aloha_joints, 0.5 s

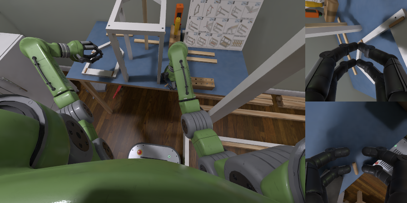R joints -19 3 55 56 58 -145 -142, 531 -42 3, 4 1 -100, -78 -63 -4, 19, tips 19 -17 131, 18 18 131, -18 17 131, -18 -18 130. L joints 42 -5 79 39 95 -119 -26, 578 367 152, 63 -53 -57, -44 37 -82, 0, tips 18 9 146, 18 -4 146, -18 -6 146, -18 7 146. Torso joints 563. Base. Camera 95 10 628, 43 6 -90, 13 -99 0
[0.726, -0.087, 1.386, 0.675, 1.657, -2.072, -0.459, 0.00, 0.018, 0.009, 0.146, 0.018, -0.004, 0.146, -0.018, -0.006, 0.146, -0.018, 0.007, 0.146, -0.332, 0.052, 0.967, 0.971, 1.012, -2.536, -2.473, 0.15, 0.019, -0.017, 0.131, 0.018, 0.018, 0.131, -0.018, 0.017, 0.131, -0.018, -0.018, 0.130, 0.563, 0.000, 0.000, 0.000]

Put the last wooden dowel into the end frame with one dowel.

[0.726, -0.087, 1.385, 0.675, 1.656, -2.072, -0.459, 0.00, 0.018, 0.008, 0.145, 0.018, 0.000, 0.144, -0.018, -0.002, 0.145, -0.018, 0.004, 0.145, -0.331, 0.052, 0.950, 0.980, 1.000, -2.520, -2.487, 0.15, 0.019, -0.017, 0.131, 0.018, 0.017, 0.131, -0.018, 0.017, 0.131, -0.018, -0.017, 0.131, 0.563, 0.000, 0.000, 0.000]
